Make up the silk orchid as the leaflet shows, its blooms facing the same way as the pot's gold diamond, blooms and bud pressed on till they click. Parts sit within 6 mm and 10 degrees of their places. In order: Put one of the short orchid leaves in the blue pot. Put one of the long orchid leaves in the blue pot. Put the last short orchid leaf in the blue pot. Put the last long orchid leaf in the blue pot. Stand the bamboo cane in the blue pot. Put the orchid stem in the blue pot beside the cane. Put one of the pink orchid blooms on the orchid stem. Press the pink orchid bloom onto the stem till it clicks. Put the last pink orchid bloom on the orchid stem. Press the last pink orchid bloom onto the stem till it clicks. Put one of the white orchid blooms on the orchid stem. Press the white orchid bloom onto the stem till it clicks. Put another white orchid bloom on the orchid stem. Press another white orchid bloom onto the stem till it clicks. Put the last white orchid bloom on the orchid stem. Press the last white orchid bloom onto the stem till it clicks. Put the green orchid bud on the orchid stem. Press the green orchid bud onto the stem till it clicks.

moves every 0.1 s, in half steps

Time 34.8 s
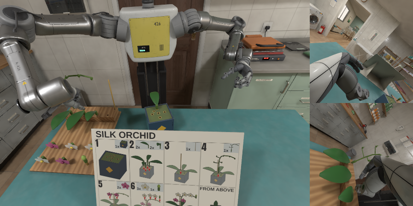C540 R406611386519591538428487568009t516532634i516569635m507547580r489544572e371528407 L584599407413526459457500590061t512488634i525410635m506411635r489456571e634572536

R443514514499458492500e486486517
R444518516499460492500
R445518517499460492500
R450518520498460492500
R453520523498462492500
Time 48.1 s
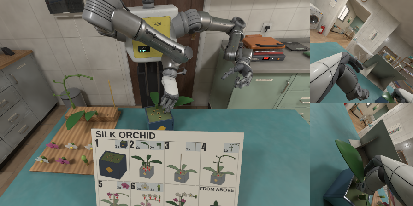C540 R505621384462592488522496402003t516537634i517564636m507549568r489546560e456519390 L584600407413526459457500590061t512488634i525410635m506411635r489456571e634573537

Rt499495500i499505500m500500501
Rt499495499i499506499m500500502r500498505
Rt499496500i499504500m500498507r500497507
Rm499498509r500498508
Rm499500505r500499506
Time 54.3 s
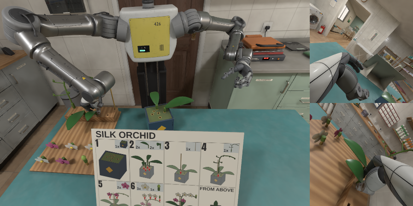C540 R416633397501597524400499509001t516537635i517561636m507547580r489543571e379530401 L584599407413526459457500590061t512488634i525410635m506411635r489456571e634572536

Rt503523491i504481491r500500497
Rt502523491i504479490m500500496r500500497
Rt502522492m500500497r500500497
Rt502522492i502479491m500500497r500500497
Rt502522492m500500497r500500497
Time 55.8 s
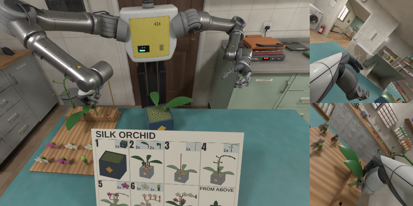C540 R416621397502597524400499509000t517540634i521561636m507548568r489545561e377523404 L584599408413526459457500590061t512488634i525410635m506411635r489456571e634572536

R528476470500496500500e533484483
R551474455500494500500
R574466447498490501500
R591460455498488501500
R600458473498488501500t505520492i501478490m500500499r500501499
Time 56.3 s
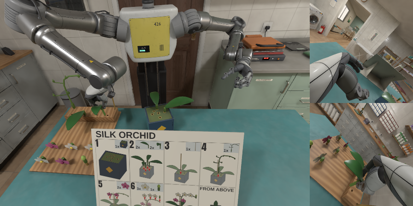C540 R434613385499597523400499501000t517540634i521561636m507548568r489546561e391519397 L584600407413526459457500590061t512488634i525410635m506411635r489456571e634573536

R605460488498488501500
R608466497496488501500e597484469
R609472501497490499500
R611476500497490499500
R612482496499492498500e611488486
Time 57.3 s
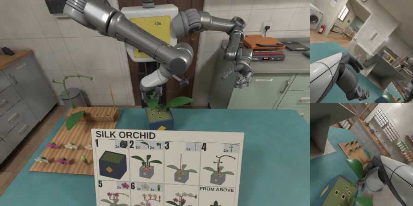C540 R492604378494598521401497487000t517539634i517561635m507548567r489546560e445516389 L584600407413526459457500590061t512488634i525410635m506411635r489456571e634573537

R559516481e575508512
R532516490
R511512494
R499508498
hold
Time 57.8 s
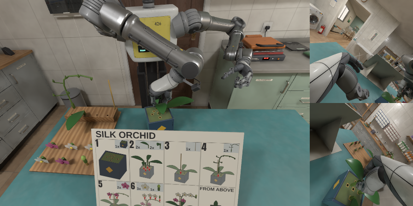C540 R499607376494598520401497486000t517539634i518561635m507548567r489546560e455518390 L584599407413526459457500590061t512488634i525410635m506411635r489456571e633573537

R496498501499500498500
hold
hold
R499500503500498500500
R498502501498496501500
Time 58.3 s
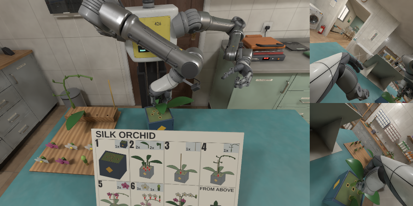C540 R499607376494598520401497485000t517539634i518561635m507548567r489546560e455518390 L584600407413526459457500590061t512488634i525410635m506411635r489456571e634573537

R499504498496494501500
R501504497497494503500
R500506500499494503500
R498508501
R498510501498498501500
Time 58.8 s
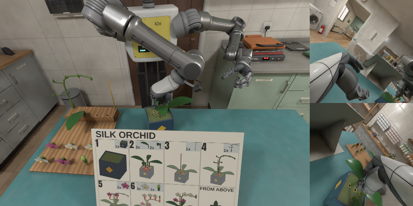C540 R499609375492598518402495480000t517539634i518561635m507548567r489546560e457519390 L584600407413526459457500590061t512488634i525410635m506411635r489456571e634573537

R498510501
R499510503
R497510503
R496510501
R496510501
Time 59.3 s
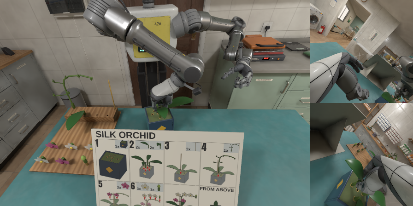C540 R499612375491598517402495480000t517539634i518561635m507548567r489546560e458521390 L584599407413526459457500590061t512488634i525410635m506411635r489456571e634573537

R499510503
R499510503
R496510501
R496510501
R497510503
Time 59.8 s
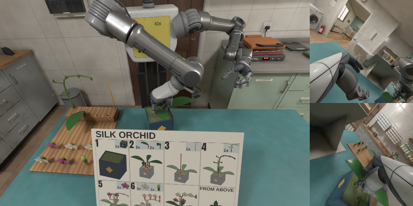C540 R499616375491598518402495480000t517539634i518561635m507548567r489546560e458523389 L584600407413526459457500590061t512488634i525410635m506411635r489456571e634573537

R499510503
R499510503
R498510501
R496510501
R497510503
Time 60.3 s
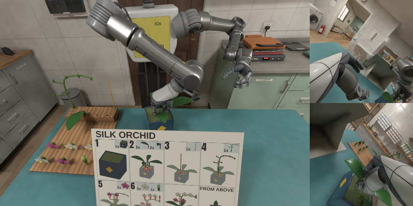C540 R499619374491598518402495480000t517539634i518561635m507548567r489546560e459525389 L584600407413526459457500590061t512488634i525410635m506411635r489456571e634573537

R497510503
R499508503
R499504503
hold
hold
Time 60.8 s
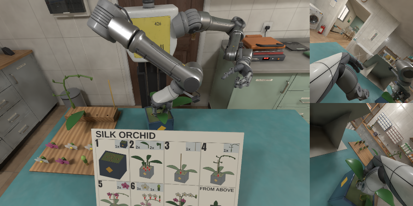C540 R499620375491598517402495480000t517539634i518561635m507548567r489546560e459527389 L584599407413526459457500590061t512488634i525410635m506411635r489456571e634573537

Rt503516495i503483494
Rt501505498i501494498
Rt500499500i499500500
Ri499501500
hold
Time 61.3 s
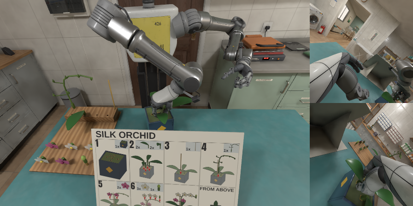C540 R499620375491598517402495480002t516537634i517563636m507548567r489546560e459527389 L584600407413526459457500590061t512488634i525410635m506411635r489456571e634573537

Rt500500499i500501500
Rt500498499i500503499
Rt499494500i499506499m500499503r500499503
Rm500499504r500499505
Rt499497501m500499509r500499506
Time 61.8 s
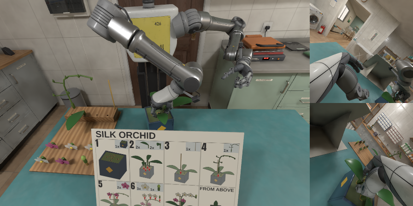C540 R499620375491598517402495480010t516532634i516569635m507547571r489545563e459527389 L584600407413526459457500590061t512488634i525410635m506411635r489456571e634573537

Rm500500506r500499506
Rm500500504r500499505
Rm500500502r500499505
R497488505m500500502r500499503
R495478510m500500502
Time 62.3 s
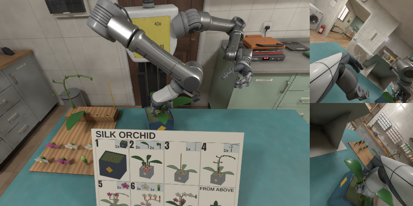C540 R499619375491598517402495480010t515532634i516570635m507547577r489544571e459526389 L584600407413526459457500590061t512488634i525410635m506411635r489456571e634573537

R488472514m500500502
R476472516502502499500m500500502
R451476518504504499500m500500502
R425482522506504500500
R403488526508506499500e423474495
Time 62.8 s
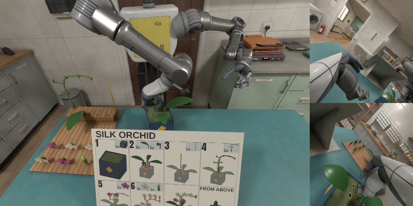C540 R488613380492598520402496482010t515532634i516570635m507546579r489544571e449520388 L584600407413526459457500590061t512488634i525410635m506411635r489456571e634573537

R393494527510506499500m499501501
R390500531511506501500
R388504531511506501500
R388506531511508501500
R389508533513508500500
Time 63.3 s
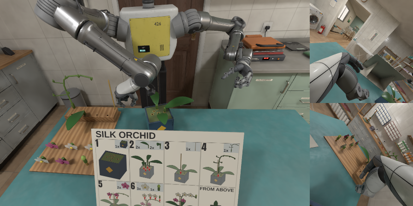C540 R460614388495596529401498488010t515532634i516570635m506547580r489544571e424516389 L584599407413526459457500590061t512488634i525410635m506411635r489456571e634573537

R389512535515510502500e410500514
R389514535517510501500
R392514536517512501500
R390516537517512501500
R391520534519512500500
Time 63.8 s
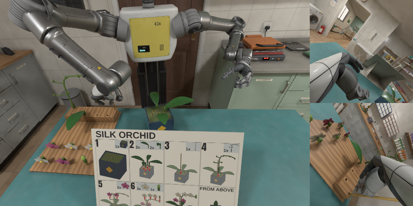C540 R434617396498591541400500497010t515532634i516570635m506547580r489544571e398517394 L584599407413526459457500590061t512488634i525410635m506411635r489456571e634572537

R390522531518512498500
R391524522516512499500e424516537
R394526517516512499500e436516535
R408526508513510500500
R424522505509506501500i501499500
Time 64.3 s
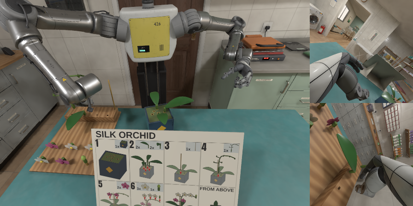C540 R406624402505583555400501508010t515532634i516570635m506547580r489544571e378521404 L584599407413526459457500590061t512488634i525410635m506411635r489456571e634572536

R448516502505502503500
R468510499503500501500e482516508
R485506500i499500500
hold
hold
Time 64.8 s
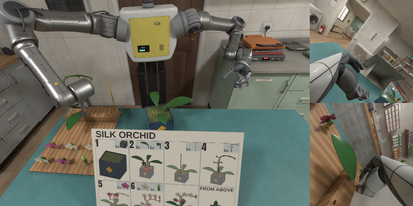C540 R400626402505582557400500508010t515532634i517570635m506547580r489544571e373524406 L584599407413526459457500590061t512488634i525410635m506411635r489456571e634572536

hold
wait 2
R501498502
hold
R501500502
hold
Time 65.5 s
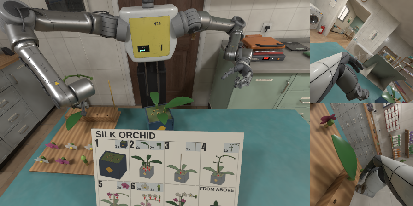C540 R400626402505582556400500508010t515532634i517570635m506547580r489544571e374524406 L584599407413526459457500590061t512488634i525410635m506411635r489456571e634572536

hold
R499506498
R498514494
R496522489
R494526487
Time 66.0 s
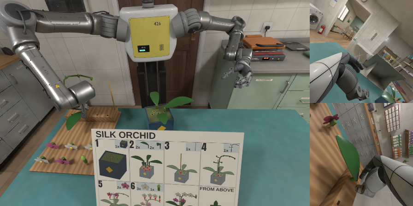C540 R400629400505582557400500508010t515532634i517570635m506547580r489544571e375526405 L584599407413526459457500590061t512488634i525410635m506411635r489456571e634572536

R495524491i500499500
R496518495
R497508497497500499500
hold
hold
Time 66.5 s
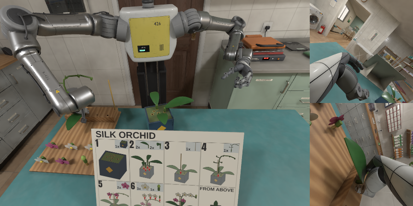C540 R399633398505583556400501508010t515532634i517569635m506547580r489544571e375529403 L584599407413526459457500590061t512488634i525410635m506411635r489456571e634572536

hold
Rt500502500
Rt501505500i501496500
hold
Rt501505500
Rt501504500i500496500
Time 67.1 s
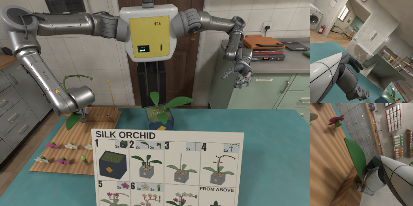C540 R399633398505583556400501508003t516537634i518565635m506547580r489544571e375529403 L584599407413526459457500590061t512488634i525410635m506411635r489456571e634572536

Rt501504500
Rt500499500i500496500
Rt500504499i500496499
Rt501513495i501488495m500500497r500500498
Rt502523492i503481492r500500497
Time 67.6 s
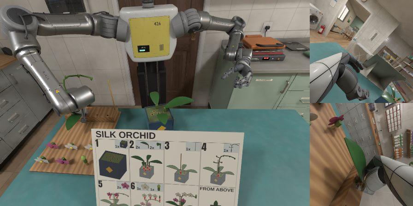C540 R399633398505583556400501508000t517538634i517562635m506547580r489544571e375529404 L584599407413526459457500590061t512488634i525410635m506411635r489456571e634572536

Rt502523491i503480492m500500496r500500497
Rt502522492i504480492m500500497r500500497
Rt502522492m500500497r500500497
Rt502522492m500500497r500500497
Rt502521491m500500497r500501497
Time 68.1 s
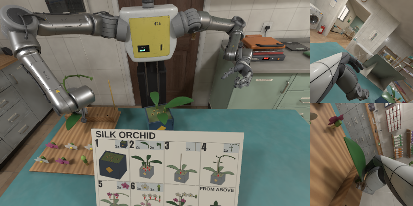C540 R399633398505583556400500509000t517540634i520562635m506548574r489544565e375529403 L584599407413526459457500590061t512488634i525410635m506411635r489456571e634572536

Rt502521492m501500497r500501497
Rt502521492m501500497r500501497
R498498501t502521492m500500497r500501497
R498488501t502521492m500500497
R498474501t503521492m500501497r500501499
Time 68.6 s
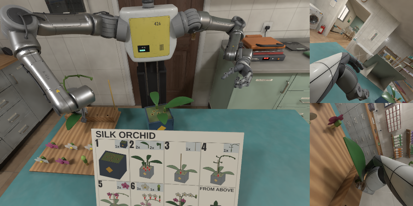C540 R399632398505583556400500509000t517540634i520562635m507548570r489545561e375529404 L584600407413526459457500590061t512488634i525410635m506411635r489456571e634572536

R498456501t503521492r500501499
R500446500t503521492
R503450501
R508462499500502500500
R521472493502510499500
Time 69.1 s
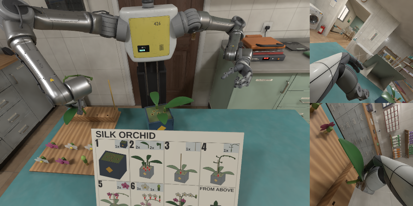C540 R400621398505583556400500509000t517541634i521562635m507549568r489546560e373522407 L584599408413526459457500590061t512488634i525410635m506411635r489456571e634572536

R536476489502520499500
R554474485500530500500e528496481
R570472484501534502500
R581470485501538502500
R586470486500538500500
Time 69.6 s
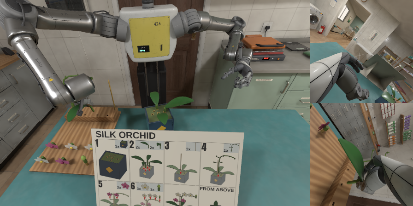C540 R416615394518583553406499534000t517541634i521562635m507549568r489546560e380522403 L584599407413526459457500590061t512488634i525410635m506411635r489456571e634572536

R588472487500538500500
R589474489500538500500e533500479
R589476491500538500500e535502478
R591476490499538498500e532502482
R592478492499538498500t505521492i500479491e532504482
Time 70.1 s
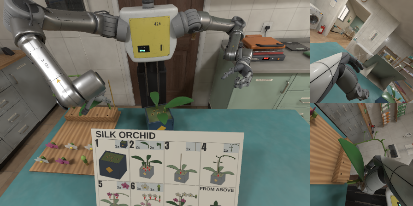C540 R440608390534583544423498563000t517541634i521562635m507549568r489546560e388522397 L584600407413526459457500590061t512488634i525410635m506411635r489456571e634572537

R594478491500538500500t505521492
R594480491500538500500t506521492
R593484489499536498500t506521492i504480492
R595488489499538498500t506521492e536506482
R594490487497538499500t506521492e539504484
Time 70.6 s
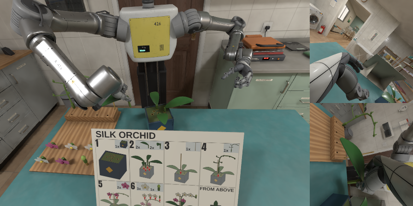C540 R466604386545584531447497585000t517540634i520563635m507549568r489546560e398523393 L584599407413526459457500590061t512488634i525410635m506411635r489456571e634572537

R594494487497538499500t506521492i501479491e537508484
R590502486499536498500t506520492e535512485
R574510487499532498500t506520492e529514487
R555516489499528498500t506521492e520518490
R532516494499520498500t506521492e506518494
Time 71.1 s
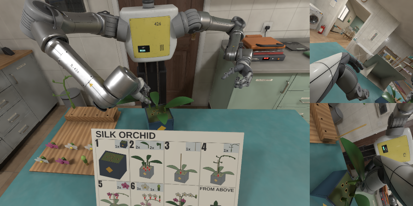C540 R488605382551585516474497597000t517540634i518563635m507549568r489546560e407525389 L584600407413526459457500590061t512488634i525410635m506411635r489456571e634573537

R514516498497512499500t506521492
R503510501497506499500t506521492
Rt506521492
Rt506521492
Rt506521492
Rt506521492
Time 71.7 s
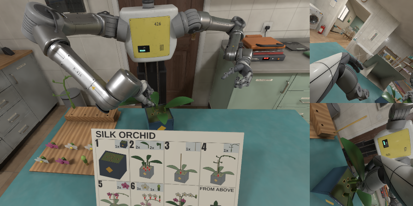C540 R490607381552584512480498598000t517540634i518563635m507549568r489546560e406527389 L584600407413526459457500590061t512488634i525410635m506411635r489456571e634572537

Rt506521492
R494498502t506521492
Rt506521492
Rt506521492
Rt506521492
Rt506521492
Rt506521492
R497500503501502502500t506521492
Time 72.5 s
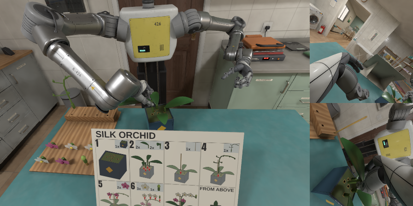C540 R490607381552584512480498598000t517540634i518563635m507549568r489546560e406527389 L584600407413526459457500590061t512488634i525410635m506411635r489456571e634572537

R498502501504502505500t506521492
R498504501504502507500t507521492
R499506498505502509500t507521492
R497506499504504507500t507520492
R498508501t507520492
